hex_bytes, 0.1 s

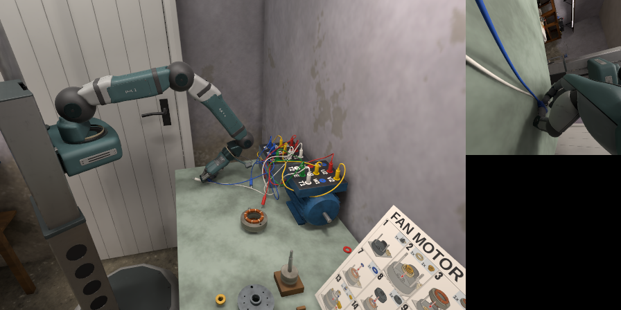R -131 656 961, -45 86 25, -69 -15 -71, 2, tips 17 34 106, 18 59 108, 6 43 74. Base. Camera 657, -2 49 87, 100 3 0

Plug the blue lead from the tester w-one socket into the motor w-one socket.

800800800800800800FFF8018467E880C7B77DC80180B7E6800800800
